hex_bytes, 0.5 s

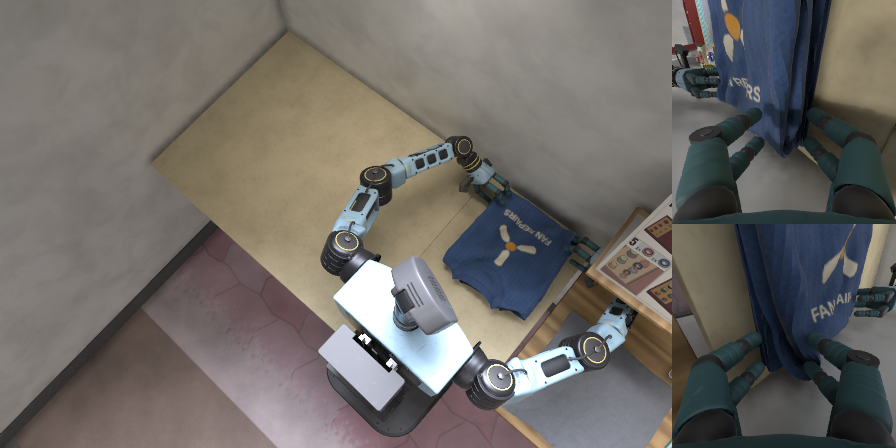R 579 1642 464, -51 66 56, -44 -75 48, 45, tips 19 -31 131, 19 31 131, -19 30 131, -19 -31 131. L 369 1643 655, 61 60 -52, -46 80 39, 46, tips 19 31 131, 19 -31 131, -19 -31 131, -19 31 131. Base. Camera 1700, -9 94 33, 100 9 0

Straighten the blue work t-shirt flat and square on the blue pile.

81779E77F7AB8167DA7C28007CE80080082B8008008387FF8007D48008188487908008008007BA8008338008007D58008007D580080082B7FF800800800
